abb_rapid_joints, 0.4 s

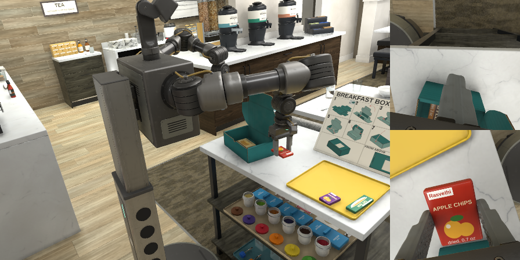R joints 98 30 -116 111 -67 -2 82, 480 -224 111, 0 0 -100, -100 6 0, 54. L joints 107 35 -117 112 -69 7 72, 491 257 171, 0 0 -100, 100 -6 0, 0. Torso joints 790. Base. Camera -284 -1033 719, 38 83 -41, 88 -46 -10
T_ROB_R: MoveAbsJ [97.7,30.5,-115.7,110.6,-67.4,-1.6,82.0], vmax, fine, tool0;
T_ROB_R: g_MoveTo 54.4;
T_ROB_L: MoveAbsJ [106.7,34.7,-116.9,111.6,-69.2,6.7,71.6], vmax, fine, tool0;
T_ROB_L: g_MoveTo 0.0;
Set_torso [790.1];
Set_base [0.0,0.0,0.0];

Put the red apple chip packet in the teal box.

T_ROB_R: MoveAbsJ [97.0,16.4,-111.5,106.5,-69.5,0.9,93.2], vmax, fine, tool0;
T_ROB_R: g_MoveTo 50.6;
T_ROB_L: MoveAbsJ [106.5,34.7,-116.9,111.6,-69.1,6.6,71.6], vmax, fine, tool0;
T_ROB_L: g_MoveTo 2.2;
Set_torso [791.1];
